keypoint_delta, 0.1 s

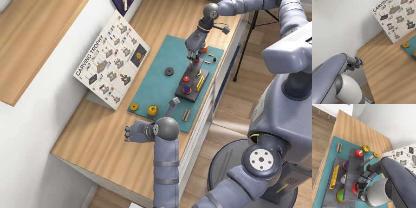R 43 1137 820, -2 100 -5, -73 -4 -68, 13, tips 14 33 124, 23 61 125, 6 61 125, -10 42 56, -22 42 51. L -161 952 361, 0 100 0, 91 0 -41, 96, tips 15 12 123, 21 -106 124, 4 -106 125, -13 -107 122, -28 -104 102. Base. Camera 2114, -12 88 45, 99 13 0

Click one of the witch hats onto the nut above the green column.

R500500500506501506494500494t500495500i500505500m500506500r500500501l500499502 L500500500 B500500500
